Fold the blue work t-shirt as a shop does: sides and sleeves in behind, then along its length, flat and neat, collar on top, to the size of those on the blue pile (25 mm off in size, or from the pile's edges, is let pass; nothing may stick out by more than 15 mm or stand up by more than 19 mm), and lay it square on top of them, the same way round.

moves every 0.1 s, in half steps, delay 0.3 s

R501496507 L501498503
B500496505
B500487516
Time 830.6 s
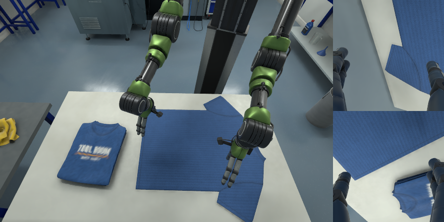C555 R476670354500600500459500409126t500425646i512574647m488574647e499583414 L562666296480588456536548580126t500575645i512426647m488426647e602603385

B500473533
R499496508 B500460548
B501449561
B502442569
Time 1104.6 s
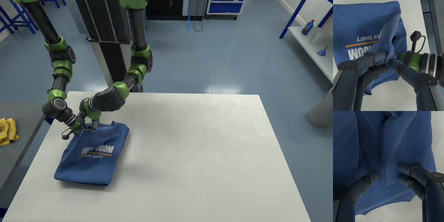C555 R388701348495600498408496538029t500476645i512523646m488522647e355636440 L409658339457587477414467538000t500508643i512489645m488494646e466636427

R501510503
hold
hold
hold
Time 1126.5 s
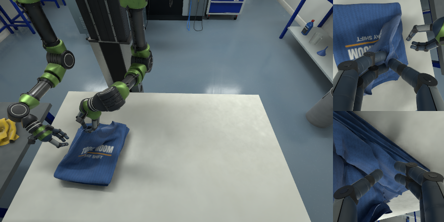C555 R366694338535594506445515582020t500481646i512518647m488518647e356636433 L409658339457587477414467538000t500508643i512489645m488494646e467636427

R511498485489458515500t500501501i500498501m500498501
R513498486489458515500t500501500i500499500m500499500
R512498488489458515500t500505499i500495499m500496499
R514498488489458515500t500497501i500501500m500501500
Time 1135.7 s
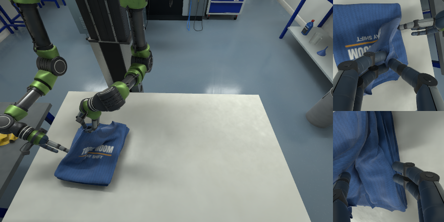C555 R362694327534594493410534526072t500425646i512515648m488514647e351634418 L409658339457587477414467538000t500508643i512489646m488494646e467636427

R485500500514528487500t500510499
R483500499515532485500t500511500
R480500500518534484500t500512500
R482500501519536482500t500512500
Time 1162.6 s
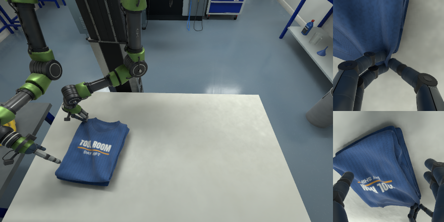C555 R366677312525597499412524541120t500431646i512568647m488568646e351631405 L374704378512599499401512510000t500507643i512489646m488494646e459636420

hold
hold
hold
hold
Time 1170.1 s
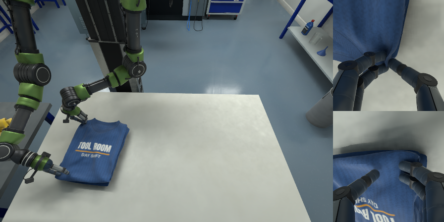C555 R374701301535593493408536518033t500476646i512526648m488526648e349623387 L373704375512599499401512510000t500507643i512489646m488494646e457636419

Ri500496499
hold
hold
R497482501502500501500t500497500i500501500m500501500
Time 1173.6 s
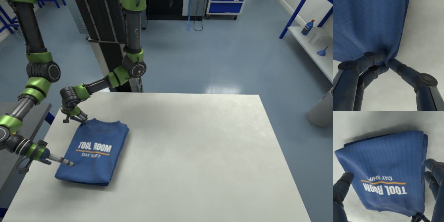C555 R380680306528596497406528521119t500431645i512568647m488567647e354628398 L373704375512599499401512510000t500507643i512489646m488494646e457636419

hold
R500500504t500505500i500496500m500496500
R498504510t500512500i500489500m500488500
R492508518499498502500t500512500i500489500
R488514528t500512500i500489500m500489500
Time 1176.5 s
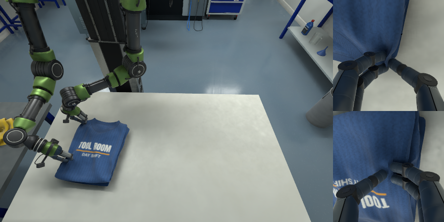C555 R375701317526597497404526513005t500489643i512511645m488511645e353631405 L373704375512599499401512510000t500507643i512489646m488494646e457636419

R506482535t500495501
R508490538
R509502541
R507512540
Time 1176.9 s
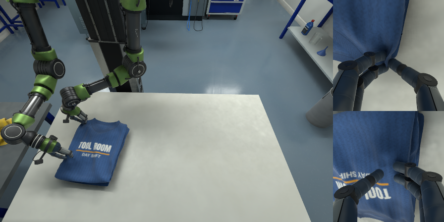C555 R376696320526597497404526513017t500483645i512516646m488517646e353632408 L373704375512599499401512510000t500507643i512489646m488494646e457636419

R505520533
R501526522
R501530513
R499532508
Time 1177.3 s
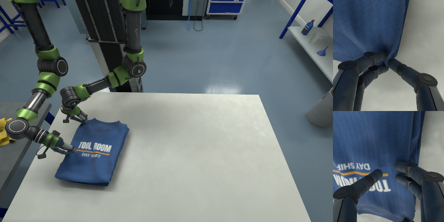C555 R377696326526597497404526513019t500481646i512518646m488518646e354634414 L373704375512599499401512510000t500507643i512489646m488494646e457636419

R499528506
R498520504
R501512503
hold
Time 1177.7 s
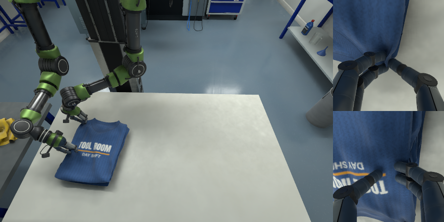C555 R376701328526597497404526513019t500481646i512518646m488518646e354634416 L373704375512599499401512510000t500507643i512489646m488494646e457636419

Ri500502501
Rm500501501
Ri500503502
hold
R501502503
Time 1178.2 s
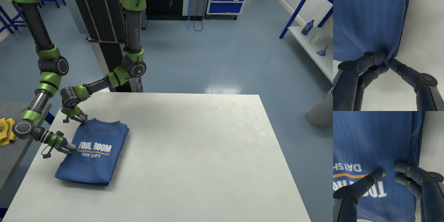C555 R376703328526597497404526513019t500481646i512517646m488517646e354634416 L373704375512599499401512510000t500507643i512489646m488494646e457636419

Ri500504501
Rm500502501 Lt500500499
Lt500512502
Ri500505502 Lt500513502i500511495
Lt500514502
Rm500502501 Lt500514501
Lt500514501
Ri500505502 Lt500513500
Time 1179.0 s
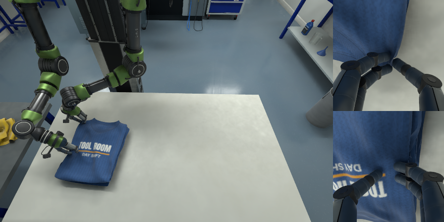C555 R376703328526597497404526513019t500481646i512517646m488517646e354634416 L373704375512599499401512510001t500517645i512496643m488503643e457636419

Rm500502501 Lt500513500
Lt500509499
hold
Ri500506502
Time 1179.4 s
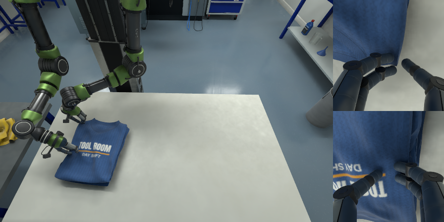C555 R376703328526597497404526513019t500481646i512517646m488518647e354634416 L373704375512599499401512510012t500533646i512500641m488508640e457636419

hold
hold
hold
hold
hold
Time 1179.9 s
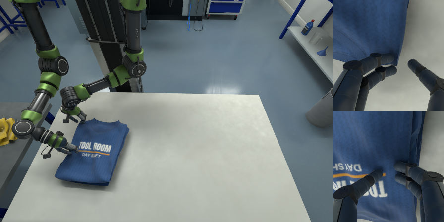C555 R376703328526597497404526513019t500481646i512517647m488518647e354634416 L373704375512599499401512510021t500542645i512500641m488508640e457636419

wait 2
R501496503m500503501 L502492501
R501488503i500507501 L502484501
R498476504 L502474501
R498468504m500502500 L501468503
R498466504i500503501 L501468503
R499470502i500499500m500499499 L501472503
R499480502i500496499m500498499 L501482503
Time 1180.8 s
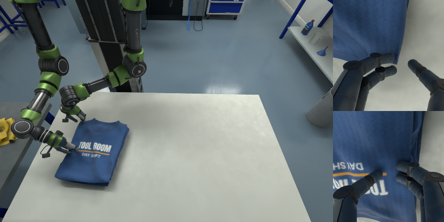C555 R376701328526597497404526513022t500481646i512522647m488520648e354634416 L373701374512599499401512510021t500542645i512500641m488508640e457636419

Ri500495499
hold
Rm500499500
hold
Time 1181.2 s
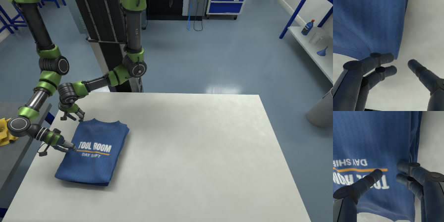C555 R376697328526597497404526513022t500481646i512521647m488519647e354634417 L373697375512599499401512510021t500542645i512500641m488508640e458636419

hold
R498496504501504498500t500491500i500508500m500508500 L504498500t500491500i500480506m500472507
R492494503501508498500t500483500i500516500m500517500 L507496499t500488500
R482490505504514495500t500476500i500524500m500524500 L512492497t500488500m500476505
R473486506508522492500t500473500i500527500m500527500 L516490494t500488500
R464482508511530490500t500472500i500528500m500528500 L522486490501500503500t500498500i500498500m500497500
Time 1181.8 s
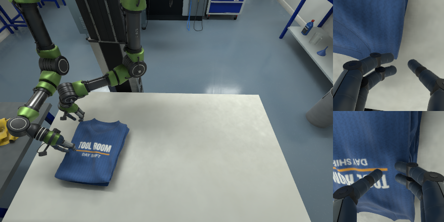C555 R376696328526597497404526513022t500480646i512520647m488519647e354634417 L373697375512599499401512510023t500541645i512497642m488504642e458636419

R457482510514536487500t500474500i500528500m500524500 L528482486t500497499i500503499m500503499
R451484512515540485500t500477500i500522500m500524500 L532480481500500504500t500497500i500499500m500499500
R453486512515542485500 L536480478500500504500m500499500
R455488513517544486500t500491499i500509499m500511499 L536482476500500504500t500496501
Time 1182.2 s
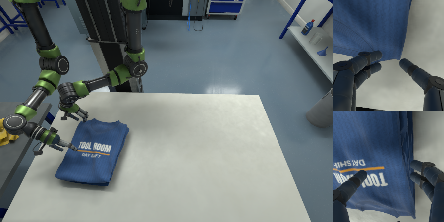C555 R372695329529596498407529524081t500450646i512548648m488548647e354635419 L375696373512599499401512510029t500527645i512481646m488481647e459636420

R459490515517544486500 L536484476500500504500t500499500i500500501m500501500
R461492514517544486500 L536488476t500493498i500506499m500506499
R463496515517542486500 L534490476500500504500t500498500i500499500m500499500
R467502516519540486500 L534496476i500499500
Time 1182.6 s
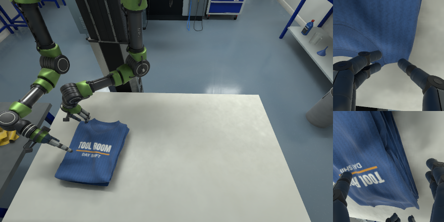C555 R365692331536593498417533546126t500427646i512571647m488572647e353635422 L380693370509600499401509510026t500524645i512480646m488480646e462636421

R469504515521540487500 L535498474
R469508515523540488500 L533498473499500502500
R472510514524540489500 L534498471499500502500
R472514514524540489500 L532500470
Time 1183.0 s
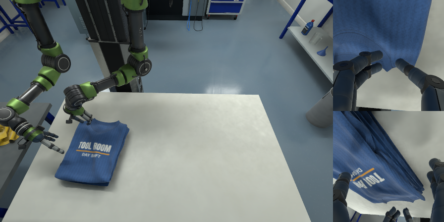C555 R359692333543590498433533566126t500425646i512574647m488574647e353636426 L386692366507600500401507510022t500521645i512481646m488481646e464636422

R474518515524540489500 L533502469499500502500
R477520514524540489500 L531502468
R478524515524538489500 L530502465499500502500
R479526513524538489500 L528504464501500503500
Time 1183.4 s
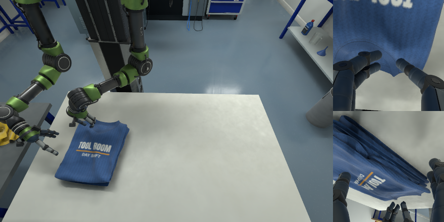C555 R355693335549587500451528583126t500425646i512574647m488574647e353636428 L391692362506600500401506510024t500521646i512481647m488480646e465636423

R481530514524538489500 L528506464
R483538514524536489500 L528508464501500503500
R486546513524534489500 L527508468
R487552514524530491500 L523508471499500502500
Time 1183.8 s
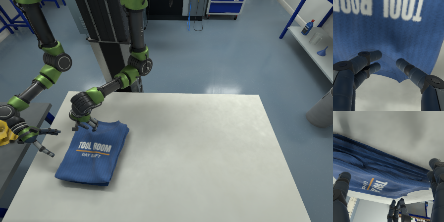C555 R351697336554584500471518594126t500425646i512574647m488574647e353636429 L395692356505600500401505510024t500521646i512481647m488480646e464636422

R492552514520526493500 L519506476
R495542511515520496500 L514506482
R497530507510514498500 L510504487499500502500
R498516506
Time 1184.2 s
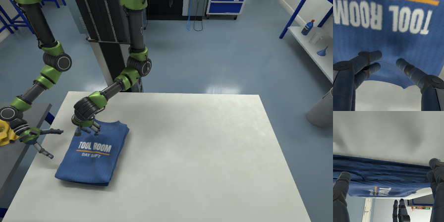C555 R348703338560580501490506599126t500425646i512574647m488574647e353636429 L399693351503600500401503510024t500521646i512481647m488480646e463636421

R500508504503504499500
R501502503
hold
hold
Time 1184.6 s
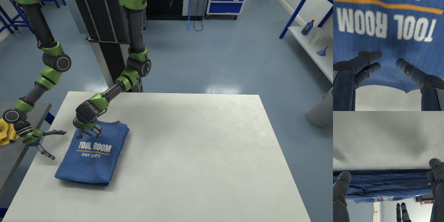C555 R348709340562579501500499600126t500425646i512574647m488574647e352636428 L401694348503600500401503510024t500521646i512481647m488480646e463636420

L501502503
L501506503
L501514503
L501522503
L502528501
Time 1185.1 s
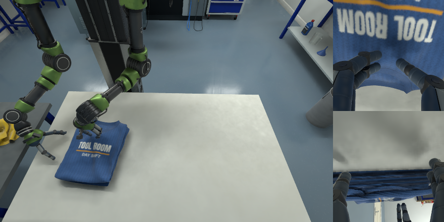C555 R348710340562578501500499600126t500425646i512574647m488574647e352636428 L401695348502600500400502510024t500521646i512481647m488480646e463636420

L502530501
L502530501
L501530503
L501524503
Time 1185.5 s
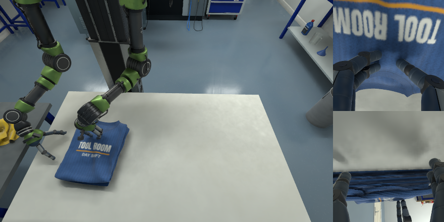C555 R348709340562578501500499600126t500425646i512574647m488574647e352636428 L401698348502600500401502510024t500521646i512481647m488480646e463636420

L501518503
Li500499500
L501506503
Lm500500501
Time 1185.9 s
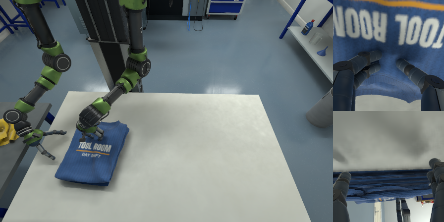C555 R348709340562578501500499600126t500425646i512574647m488574647e352636428 L401702348502600500401502510024t500521646i512481647m488480646e463636419

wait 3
L501498503i500498501
L502494501
L502486501
L503478499
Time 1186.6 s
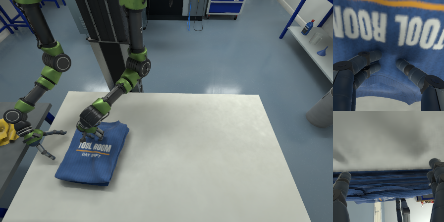C555 R348710340562578501500499600126t500425646i512574647m488574647e352636428 L401703348502600500400502510024t500521645i512481646m488480647e463636419

L502472496i500499500
L501470494
R501498503 L502472486i500501500
L503476477
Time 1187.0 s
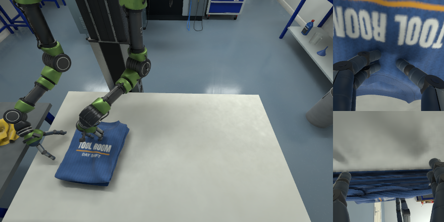C555 R348710340562578501500499600126t500425646i512574647m488574647e352636428 L401702348502600500401502510024t500521646i512479647m488480647e463636419

L503484468
L504492465
L502502464
L504510467
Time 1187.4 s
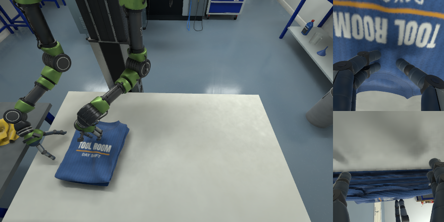C555 R348709340562578501500499600126t500425646i512574647m488574647e352636428 L401697346502600500400502510024t500521646i512480647m488480647e462636418

L503516473
L503522482
L502526490
L502528494
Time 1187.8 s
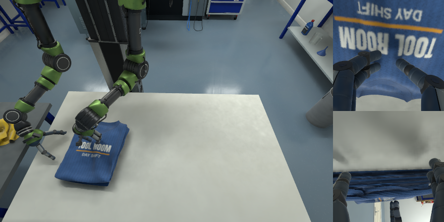C555 R348709340562578501500499600126t500425646i512574647m488574647e352636428 L401697340502600500401502510024t500521646i512480647m488480647e460635414

L501524498
L500520500
hold
Lm500500499
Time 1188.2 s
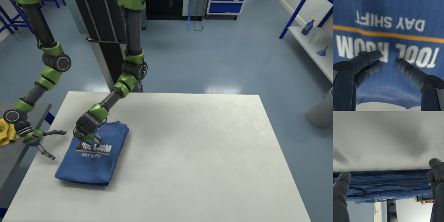C555 R348709340562578501500499600126t500425646i512574647m488574647e352636428 L402701338502600500401502510024t500521646i512480647m488480647e459635411

L502496501
L502486501
L503472499
L504462495
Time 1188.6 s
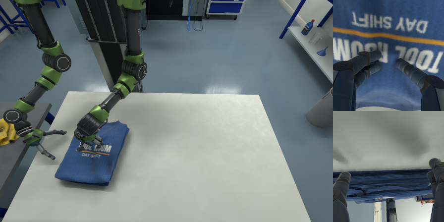C555 R348709340562578501500499600126t500425646i512574647m488574647e352636428 L401703337502600500400502510024t500521645i512480647m488480647e459635411

L510458487
L515460476
L522466464
L528472455
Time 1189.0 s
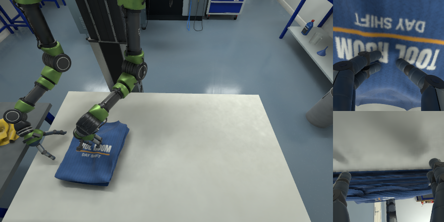C555 R348709340562578501500499600126t500425646i512574647m488574647e352636428 L402700337502600500400502510024t500521646i512480647m488480646e459635411

L527480457
L524488465
hold
hold
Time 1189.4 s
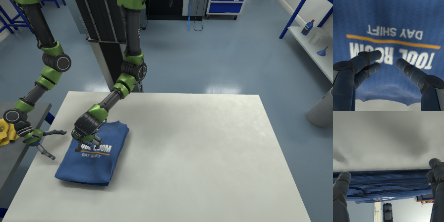C555 R348709340562578501500499600126t500425646i512574647m488574647e352636428 L404695332502600500400502510024t500521646i512480647m488480646e458634408

hold
L502498501
hold
hold
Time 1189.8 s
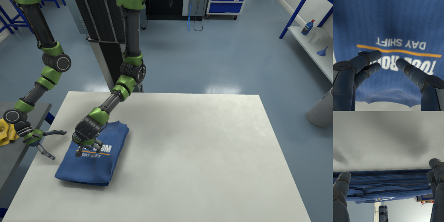C555 R348709340562578501500499600126t500425646i512574647m488574647e352636428 L407693328502600500400502510024t500521646i512480647m488480646e458634405

L501496498t500508500i500492500m500492501
L501492494t500517500i500483500m500483501
L500484485t500524500i500476499m500476500
L500478476499500502500t500527500i500473500m500473500
L497470466t500528499i500472499m500472499
L498466460500500504500t500524500i500472500m500471500
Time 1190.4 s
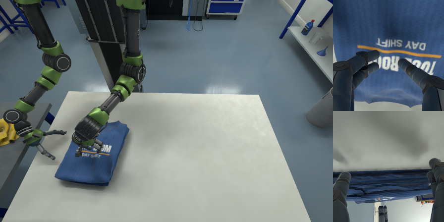C555 R348709340562578501500499600126t500425646i512574647m488574647e352636428 L407693327502600500401502510037t500528646i512474647m488474647e458634405

L496464455500500504500t500520500i500480500m500477499
L494466454500498504500i500488500m500485499
L490468452500498504500t500509499i500493499
L490468452500498504500
